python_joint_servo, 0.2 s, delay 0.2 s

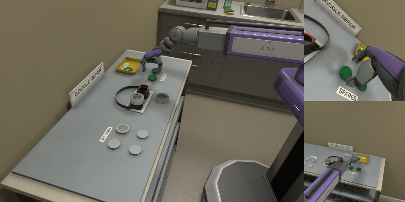R joints 25 84 96 7 -47 -12, 680 -259 901, 0 0 -100, 96 -28 0, 56, tips 15 12 122, 24 83 123, 6 83 123, -9 31 79, -18 32 70. Torso joints 663. Base. Camera 686 752 1467, -2 -80 -60, -100 -2 5
arm.servo_j([0.437, 1.465, 0.096, 0.124, -0.828, -0.210])
arm.gripper.move(0.056)
arm.move_thumb(0.015, 0.012, 0.122)
arm.move_index(0.024, 0.083, 0.123)
arm.move_middle(0.006, 0.083, 0.123)
arm.move_ring(-0.009, 0.031, 0.079)
arm.move_little(-0.018, 0.032, 0.070)
torso.move(0.663)
base.move(0.000, 0.000, 0.000)

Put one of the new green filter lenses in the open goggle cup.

arm.servo_j([0.437, 1.465, 0.087, 0.131, -0.833, -0.222])
arm.gripper.move(0.057)
arm.move_index(0.024, 0.084, 0.123)
arm.move_middle(0.006, 0.084, 0.123)
arm.move_ring(-0.008, 0.031, 0.077)
arm.move_little(-0.018, 0.032, 0.071)
